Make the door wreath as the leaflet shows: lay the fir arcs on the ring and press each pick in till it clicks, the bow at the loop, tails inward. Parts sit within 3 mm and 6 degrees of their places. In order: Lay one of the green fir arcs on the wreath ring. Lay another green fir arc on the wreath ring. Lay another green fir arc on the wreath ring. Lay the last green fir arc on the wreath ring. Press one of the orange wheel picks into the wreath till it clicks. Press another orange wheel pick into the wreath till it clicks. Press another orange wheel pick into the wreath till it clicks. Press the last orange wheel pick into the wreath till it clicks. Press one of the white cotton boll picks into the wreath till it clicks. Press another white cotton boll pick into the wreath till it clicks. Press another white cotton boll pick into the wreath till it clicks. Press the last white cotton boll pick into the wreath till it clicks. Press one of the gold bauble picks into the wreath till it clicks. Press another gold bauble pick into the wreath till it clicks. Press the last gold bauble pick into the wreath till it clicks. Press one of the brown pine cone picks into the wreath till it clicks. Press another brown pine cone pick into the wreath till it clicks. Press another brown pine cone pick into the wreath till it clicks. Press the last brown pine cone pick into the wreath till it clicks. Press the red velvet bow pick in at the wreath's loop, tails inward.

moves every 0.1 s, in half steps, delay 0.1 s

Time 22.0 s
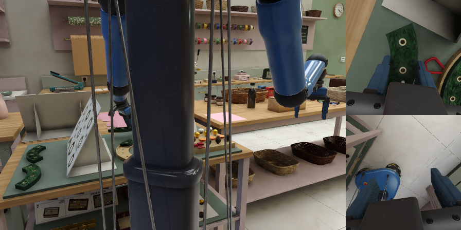C514 R647565508500600500594500467094e596528450 L440598586526594522562501422045e445528497

L546490413500496500500
L548496407500494500500
L550500408498494500500
L552500410498496500500
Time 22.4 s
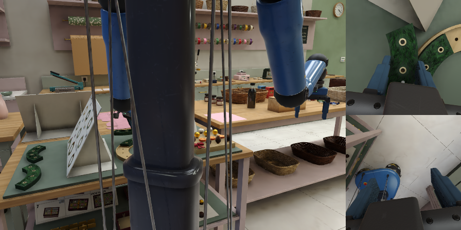C514 R647565507500600500594500467094e596528450 L449596569525594523565501424045e451538480

L554500412498496498500
L557500415500494498500
L559500415500494500500
L561500415500494500500
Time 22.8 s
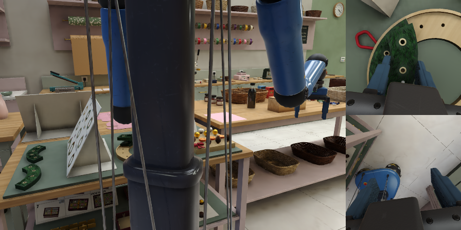C514 R647565507500600500594500467094e596528450 L461596550524594523568501427045e457544460

L563500417500496498500
L563502421500496498500
L560506427500496498500
L546510439500496498500
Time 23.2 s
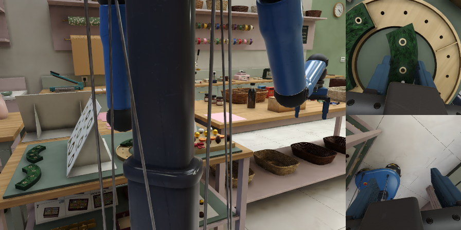C514 R647565507500600500594500467094e596528450 L475597532523594525571501430045e459544440

L532510456
L515504478
hold
L500500500
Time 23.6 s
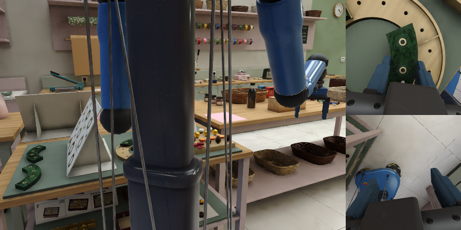C514 R647565507500600500594500467094e596528450 L480598524524594525572500431045e457543430

hold
L500500500500498500500
hold
L505502491
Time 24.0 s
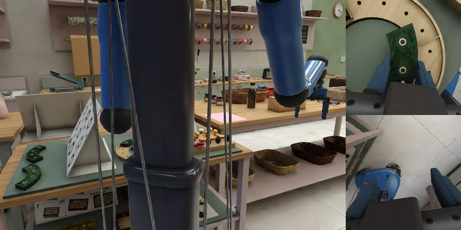C514 R647565507500600500594500467094e596528450 L481598525523594525573500431045e457543430

L517504476
L531506460
L545508447500502500500
L545512451
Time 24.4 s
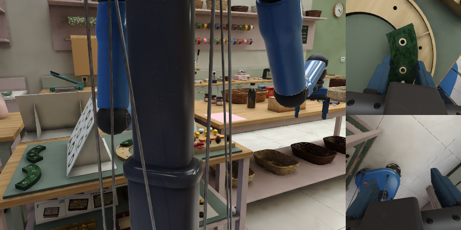C514 R647565507500600500594500467094e596528450 L486600518523594525573501431045e455542426

L530516468
L516514482
hold
L500502500
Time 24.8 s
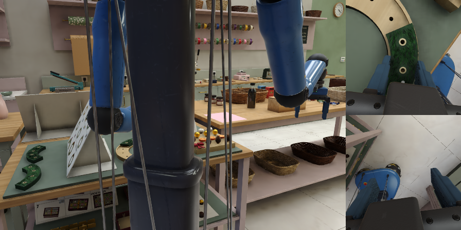C514 R647565507500600500594500467094e596528450 L491602512523594525572500431045e450541422

hold
hold
hold
L498502498
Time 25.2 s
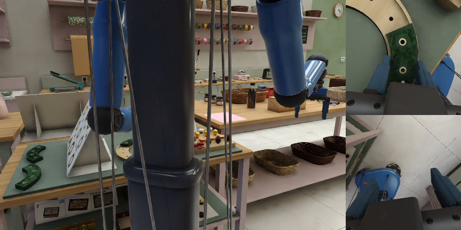C514 R647565507500600500594500467094e596528450 L491603512524594525572500431045e450541422

L498506498
L498512500
L500512500
L500510500
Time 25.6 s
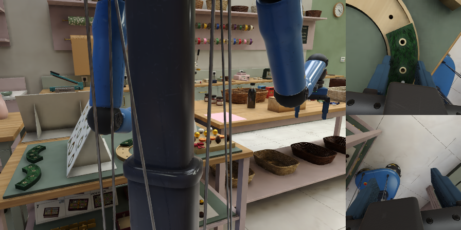C514 R647565507500600500594500467094e596528450 L491605512524594525572500431045e450541422

L500506500
hold
hold
L500502500500500500513
hold
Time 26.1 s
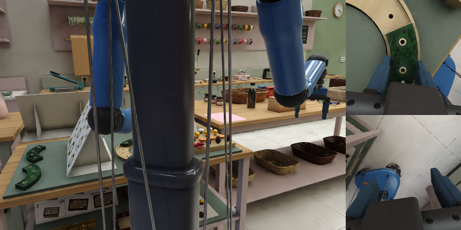C514 R647565507500600500594500467094e596528450 L491606512523594525572500431045e450541422

hold
hold
hold
hold
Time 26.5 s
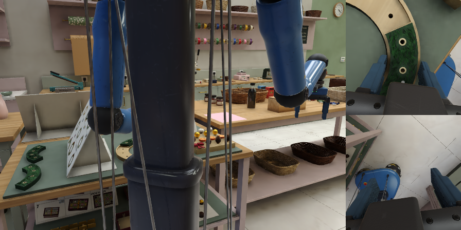C514 R647565507500600500594500467094e596528450 L491606512523594525572500431058e450541422

L500488500
L500466500
L496442501500496500500
L485422506498492502500
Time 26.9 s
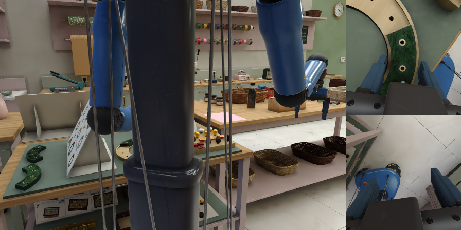C514 R647565507500600500594500467094e596528450 L491601512523594525573500431058e450541422

L470412514498486502500
L457408523498484504500
L444410529499482506500
L436416530501482506500
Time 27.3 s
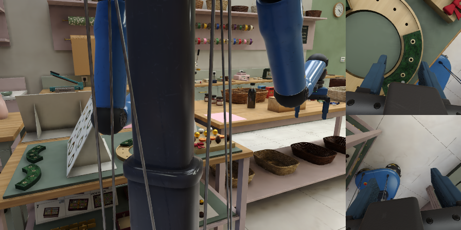C514 R647565507500600500594500467094e596528450 L484581515519595526579501439058e453541423

L428420529503482506500
L422424528505480507500
L418428528507480505500
L414430527507480505500
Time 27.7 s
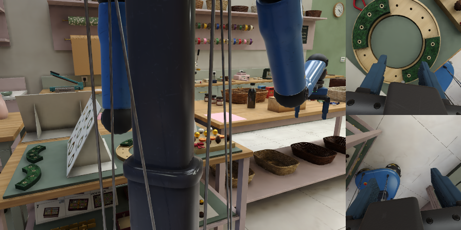C514 R647565507500600500594500467094e596528450 L465562522510594532588507453058e459543432

L408434524509480507500
L406438522511480507500
L403442518513478506500
L399446515514476504500
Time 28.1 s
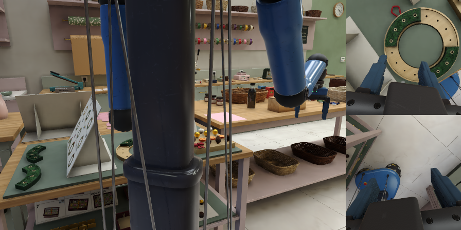C514 R647565507500600500594500467094e596528450 L448550526502592540593512465058e460544440

L396450511514476504500
L394454506516476504500
L393460502518476502500
L389466498518476500500
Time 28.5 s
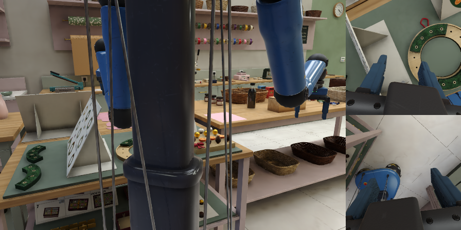C514 R647565507500600500594500467094e596528450 L426539528493587549597517484058e458544449

L388474494516474498500
L386482489515472496500
L387492485513472494500
L387500481513472494500
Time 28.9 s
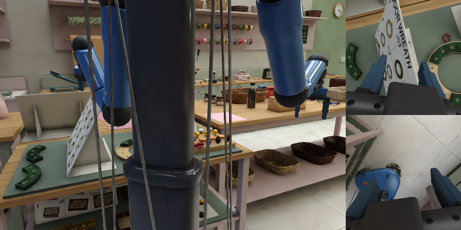C514 R647565507500600500594500467094e596528450 L401534526485581557599515505058e452544454

L390512478509472491500
L392524476506472489500
L396534475504470488500
L401544473500470488500
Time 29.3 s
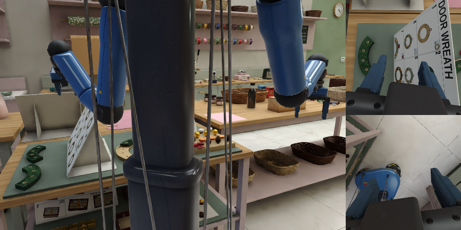C514 R647565507500600500594500467094e596528450 L378538522479579558596506526058e444543456

L405556474496470487500
L411566474494470487500
L416574477490470487500
L424582478488470486500
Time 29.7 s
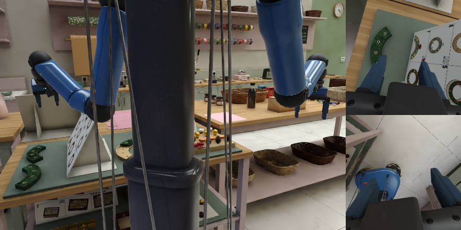C514 R647565507500600500594500467094e596528450 L358551516476583551588497547058e437541457

L432588481485472488500
L440594484483474490500
L449600487485476492500
L459604491485478494500
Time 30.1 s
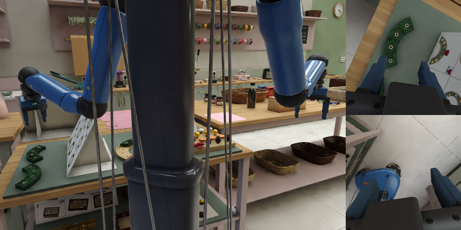C514 R647565507500600500594500467094e596528450 L342573512475591534576496565058e428538460

L469606492486482496500
L476608495488488496500
L486596498492492497500
L494574499
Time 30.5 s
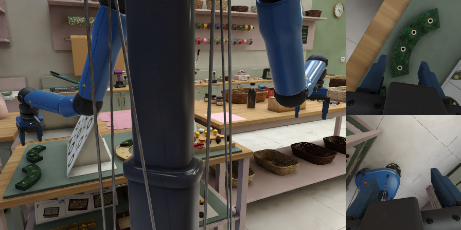C514 R647565507500600500594500467094e596528450 L337593511475594525569499572058e425536463

L498546500
L500520498
hold
L502500498500498500500
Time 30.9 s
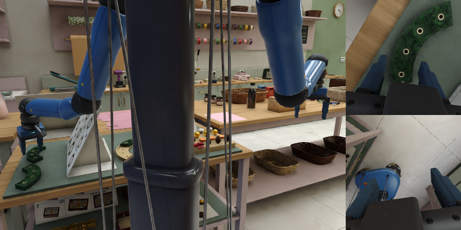C514 R647565507500600500594500467094e596528450 L336601511475594524568499573058e423535464

hold
hold
L498510504498500500500
L495522505
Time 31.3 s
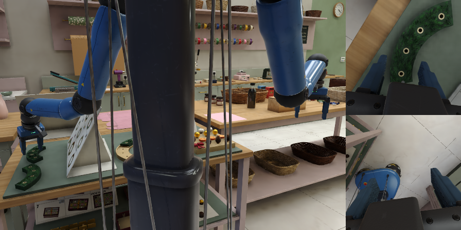C514 R647565507500600500594500467094e596528450 L336602511475594524568500574058e423535463

L496528503
L498526502
L500520500
L500512498
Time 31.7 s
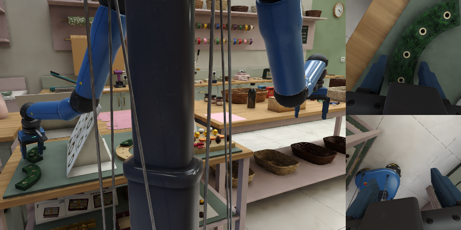C514 R647565507500600500594500467094e596528450 L336608511475594523568500574058e421534465

hold
hold
L502500500500500502460
L502500500500500500460
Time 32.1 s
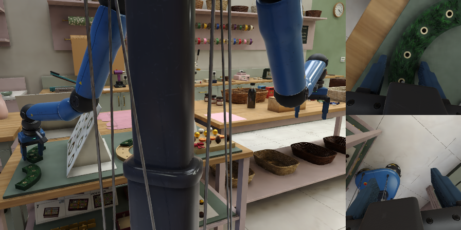C514 R647565507500600500594500467094e596528450 L336608511475594523568500574058e421534465

L500500500500500500460
hold
hold
L500500500500500500490
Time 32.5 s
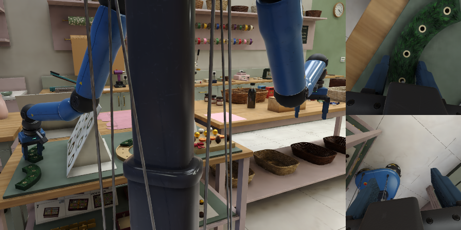C514 R647565507500600500594500467094e596528450 L336608511474594523568500574049e421534465

L500498500500500500490
L500478500500500500490
L500458500
L500454500
L500460500
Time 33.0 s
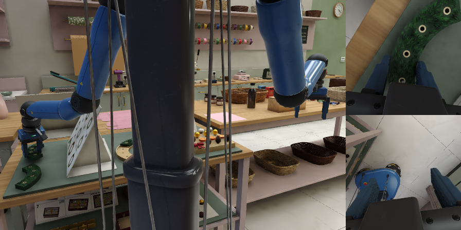C514 R647565507500600500594500467094e596528450 L336603511474594523568500574049e422535464

L500474500
hold
hold
hold
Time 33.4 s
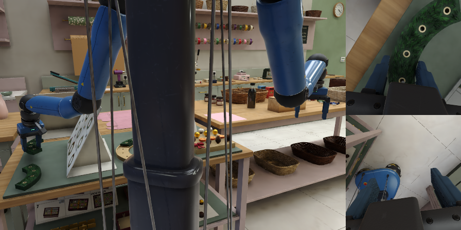C514 R647565507500600500594500467094e596528450 L336598511475594523568500574049e423535464

hold
hold
L514474500
L528446500502500500500
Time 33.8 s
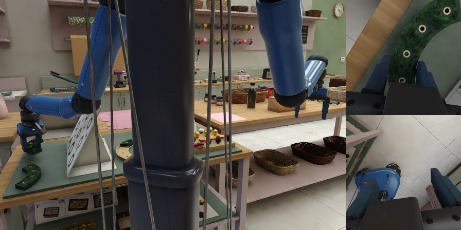C514 R647565507500600500594500467094e596528450 L336598511475594523568500574049e423535464

L540424499506502499500
L548410500510502497500
L550402502512502498500
L550400504517504496500
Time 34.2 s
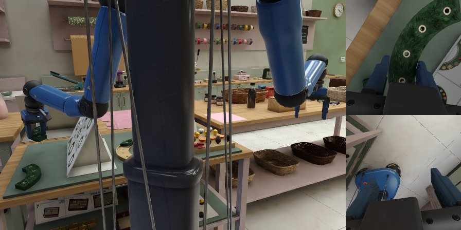C514 R647565507500600500594500467094e596528450 L345580511475593528568496573049e430539461

L554404507519504496500
L557406511519504496500
L562410516518506498500
L568414519518504498500
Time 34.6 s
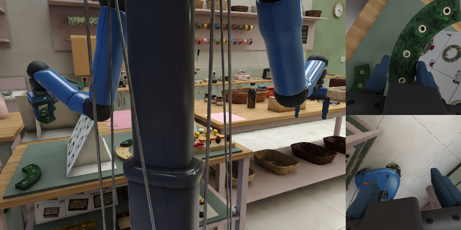C514 R647565507500600500594500467094e596528450 L359557514478588542570484569049e437541458

L576420524516504498500
L581428529512504498500
L587436529510502499500
L591444532508502501500
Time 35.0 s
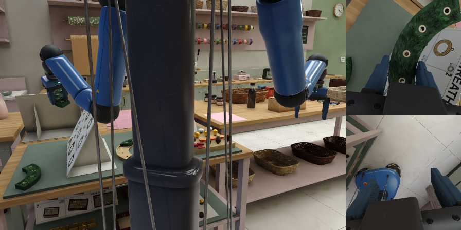C514 R647565507500600500594500467094e596528450 L374543518479584550571478567049e441542457

L595454532
L597464533502500500500
L601478533498498500500
L605488530496496499500
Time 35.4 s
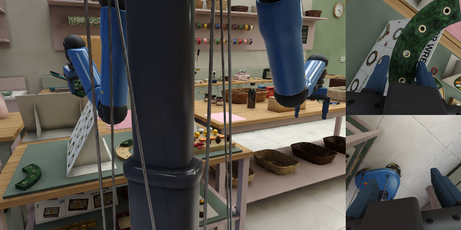C514 R647565507500600500594500467094e596528450 L395534525477582552571478566049e447543457

L606504526492496499500
L602518521490496501500
L599536513488494500500
L592552504486492500500
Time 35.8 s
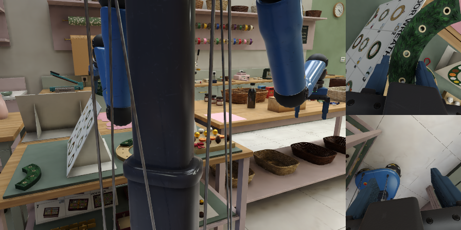C514 R647565507500600500594500467094e596528450 L417536531475585545569483571049e455544455

L581568496484492500500
L572578487484494500500
L559588479486494498500
L550594474488492498500
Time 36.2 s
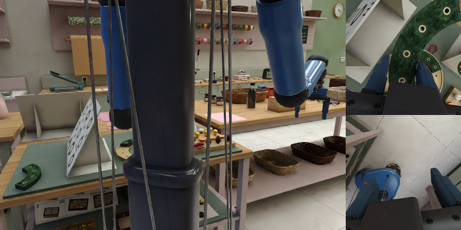C514 R647565507500600500594500467094e596528450 L435551529472590533564492576049e459544446

L540596469488492498500
L535596466490494499500
L533598466492494499500
L533598466492494499500
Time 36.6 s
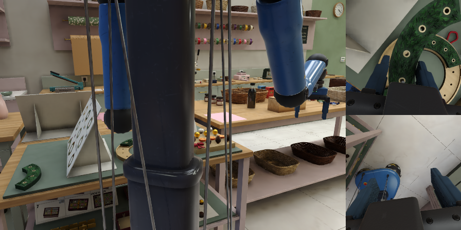C514 R647565507500600500594500467094e596528450 L444573522470593523560499580049e459544434

L534596470494496497500
L536592474496496498500
L535572482
L529548492
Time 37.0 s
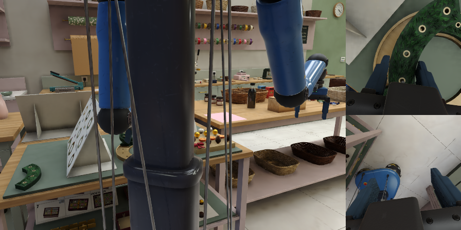C514 R647565507500600500594500467094e596528450 L451594516470594518557502582049e456542427

L519524496
hold
hold
hold
hold
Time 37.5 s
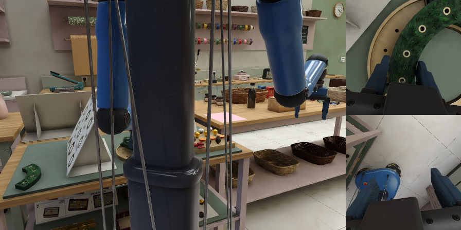C514 R647565507500600500594500467094e596528450 L454599515471594518557502582049e455542426

L487504478
L475510458500498502500
L474516454
L478520465
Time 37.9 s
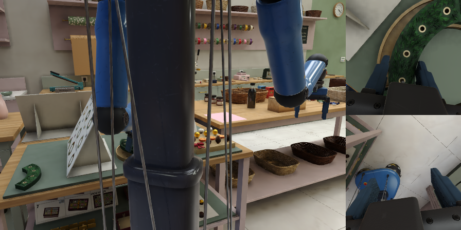C514 R647565507500600500594500467094e596528450 L451600510470594518556502583049e454541422

L488514480
L497506492
hold
hold
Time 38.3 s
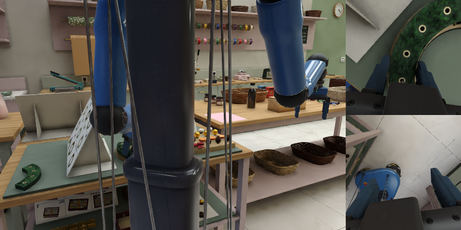C514 R647565507500600500594500467094e596528450 L449603506470594518556502583049e455539417

hold
hold
L500506498
L500512500502500498500
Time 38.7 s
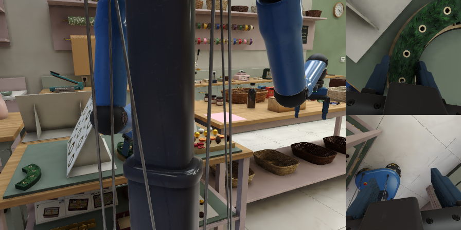C514 R647565507500600500594500467094e596528450 L449603506470594518556502583049e455539417

L500514500
L498514500
L498510498
hold
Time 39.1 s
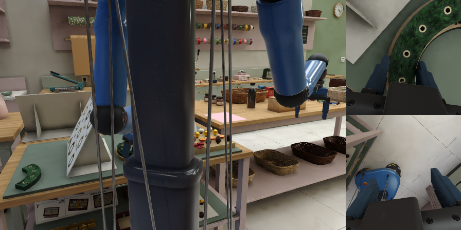C514 R647565507500600500594500467094e596528450 L449605506470593519556501583049e455539417

L498504500500500498500
L498504500
L498504500498500502510
hold
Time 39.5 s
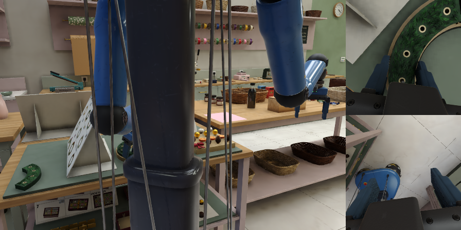C514 R647565507500600500594500467094e596528450 L449605506471594520556500583048e455539416

hold
hold
hold
hold
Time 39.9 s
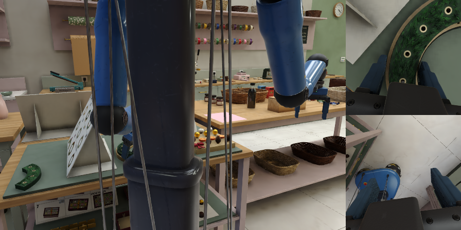C514 R647565507500600500594500467094e596528450 L449606506471594519556501583059e455539417

L500496500
L500478500
L500456500
L498430504500502500500
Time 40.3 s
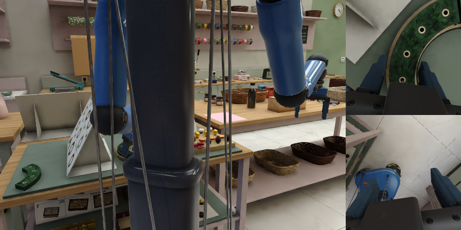C514 R647565507500600500594500467094e596528450 L449603506471594519556501583058e455539417

L495412509500504502500
L490402517501506504500
L483398526503506506500
L478398531503506510500
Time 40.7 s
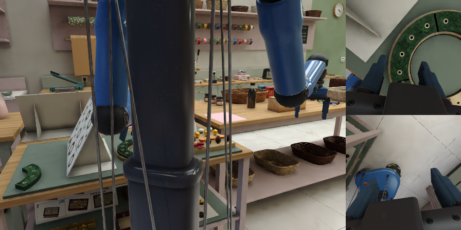C514 R647565507500600500594500467094e596528450 L447583509470593521559501581058e455539417

L473400535504506513500
L467402538504506513500
L460404541504506515500
L452406540504508515500
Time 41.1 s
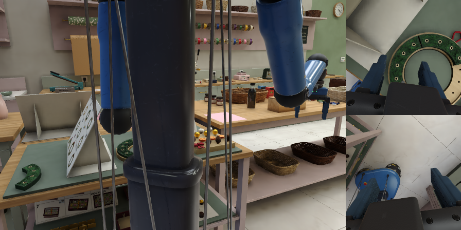C514 R647565507500600500594500467094e596528450 L440559518462589526563504577058e458543431

L445410537504510515500
L434416530504510515500
L424424524502510514500
L414440511500510512500
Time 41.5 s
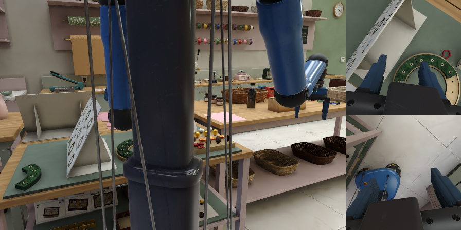C514 R647565507500600500594500467094e596528450 L426540525455584532568509572058e459544447

L405456498497510510500
L402476479493512505500
L402496463492512499500
L408516450489510494500
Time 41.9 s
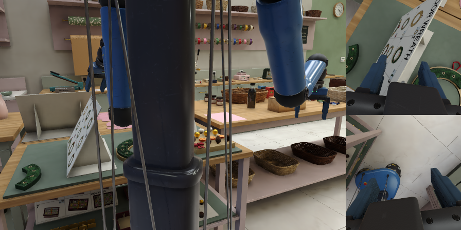C514 R647565507500600500594500467094e596528450 L407534522455583533574514566058e457544453

L417532443487510492500
L425544438487510490500
L432552435485508488500
L436558433483508488500
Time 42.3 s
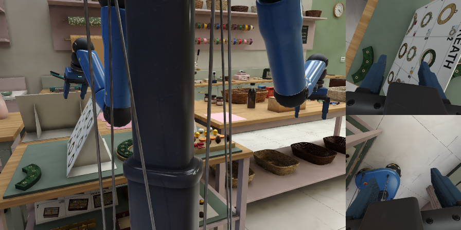C514 R647565507500600500594500467094e596528450 L389541509463589528580514559058e453544453

L440564432484508486500
L448568433486508484500
L452572431486508484500
L454574432484506486500
